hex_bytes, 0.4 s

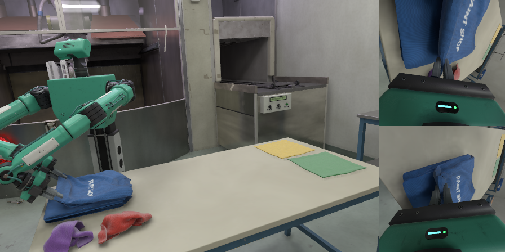R -645 486 1125, 65 72 26, 67 -70 26, 8. L -573 487 938, 61 72 34, 67 -69 26, 7. Base. Camera 1383, -2 23 97, 100 7 0

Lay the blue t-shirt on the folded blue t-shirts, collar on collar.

7FB7AF7DD7EA800800F327FB7B47E77EA8037FEF53800800800
